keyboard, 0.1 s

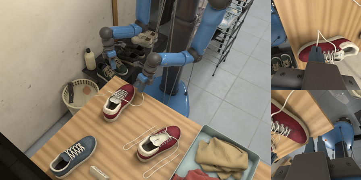R -120 1102 982, 14 95 -28, -38 32 87, 13. L 49 1093 799, -28 94 -18, -72 -33 -61, 3. Base. Camera 2039, 1 81 59, 100 -2 0

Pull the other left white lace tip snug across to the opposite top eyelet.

R> d1 f5 w7 k3 q3 l2 L> a12 f7 s12 q5 j2 x3
